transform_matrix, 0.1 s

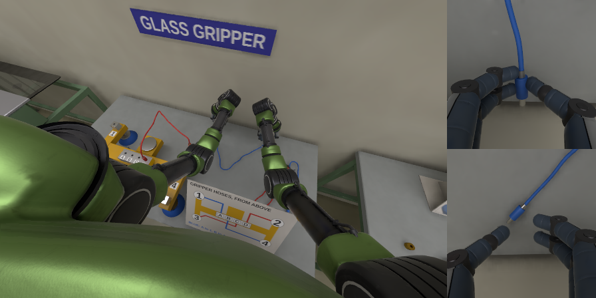R 633 -64 894, 0 0 -100, -6 100 0, 28, tips 0 -23 145, 12 22 146, -12 22 146. L 662 236 875, 0 0 -100, 7 100 0, 7, tips 0 13 144, 12 -11 146, -12 -12 146. Base. Camera 98 21 1620, 47 15 -87, 31 -95 0
right matrix: -0.998 -0.062 0.001 0.633 -0.062 0.998 -0.001 -0.064 -0.001 -0.001 -1.000 0.894; gripper: 0.028; thumb: 0.000 -0.023 0.145; index: 0.012 0.022 0.146; middle: -0.012 0.022 0.146
left matrix: -0.997 0.073 0.001 0.662 0.073 0.997 -0.003 0.236 -0.001 -0.003 -1.000 0.875; gripper: 0.007; thumb: 0.000 0.013 0.144; index: 0.012 -0.011 0.146; middle: -0.012 -0.012 0.146
base: 0.000 0.000 0.000

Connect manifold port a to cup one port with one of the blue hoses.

right matrix: -0.991 0.135 0.000 0.634 0.135 0.991 -0.002 -0.065 0.000 -0.002 -1.000 0.873; thumb: 0.000 -0.022 0.146; index: 0.012 0.023 0.146
left gripper: 0.000; thumb: 0.000 -0.014 0.128; index: 0.012 0.013 0.134; middle: -0.012 0.012 0.134
